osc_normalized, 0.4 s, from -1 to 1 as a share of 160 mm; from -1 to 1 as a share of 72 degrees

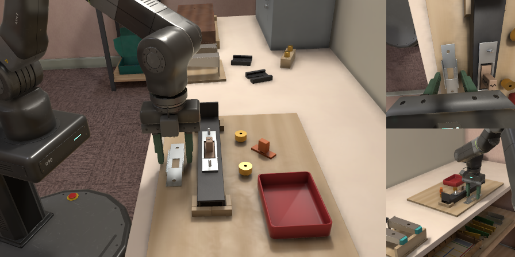R 600 -124 32, 0 0 -100, 93 36 0, 47. Camera 889 -666 482, -35 77 -53, 92 38 -6

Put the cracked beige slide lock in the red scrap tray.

[0.032, 0.011, 0.195, 0.030, -0.054, -0.246, 0.14]
